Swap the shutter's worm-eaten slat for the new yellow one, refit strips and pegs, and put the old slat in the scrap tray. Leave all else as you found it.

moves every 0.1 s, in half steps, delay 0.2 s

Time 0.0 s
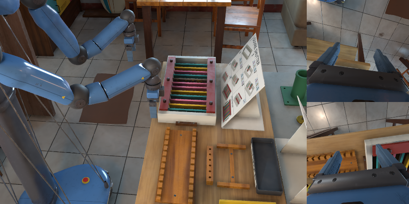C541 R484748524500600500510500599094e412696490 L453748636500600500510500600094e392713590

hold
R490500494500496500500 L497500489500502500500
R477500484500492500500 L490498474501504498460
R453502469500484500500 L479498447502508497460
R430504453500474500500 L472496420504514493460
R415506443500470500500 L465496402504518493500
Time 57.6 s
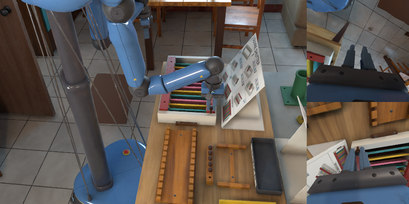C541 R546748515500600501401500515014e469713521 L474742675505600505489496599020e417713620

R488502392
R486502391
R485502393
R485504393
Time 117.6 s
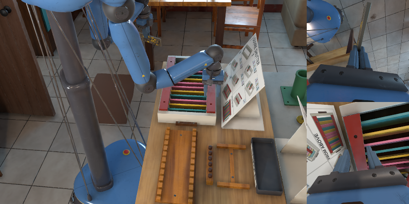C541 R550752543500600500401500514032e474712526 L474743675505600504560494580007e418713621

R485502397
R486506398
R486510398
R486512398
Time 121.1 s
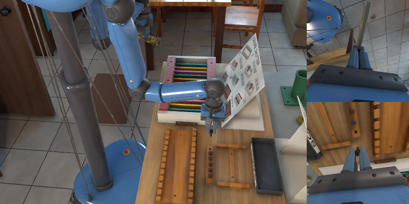C541 R544751495500600499401500514014e470713519 L474743675505600504560494580007e418713621

R514488605
R514492605
R515496607
R515498607
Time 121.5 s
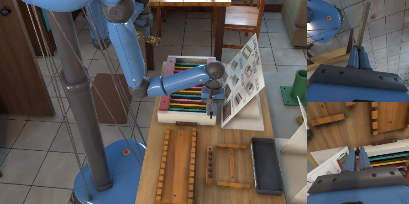C541 R547748519500600499401500514014e470713522 L474743675505600504560494580007e418713621

R515500607
R515500607
R513500606
R516500606
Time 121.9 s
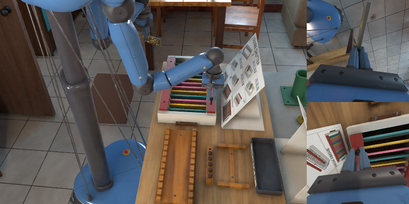C541 R550748542500600499401500514014e475712526 L474743675505600504560494580007e418713621

R516500606
R515500607
R515500607
R515500607
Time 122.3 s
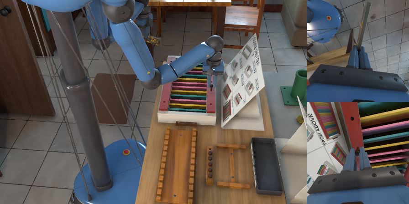C541 R553748566500600500401500514014e483709534 L474743675505600505560494580007e418713621

R513500606
R513500606
R516498606
R516498606
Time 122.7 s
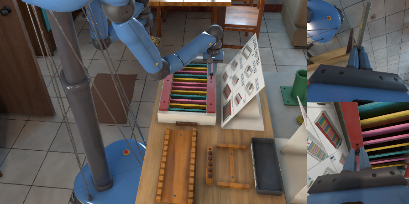C541 R557748589500600500401500514014e492704545 L474743675505600504560494580007e418713621

R514498605
R515500600
R513502583
R509502562
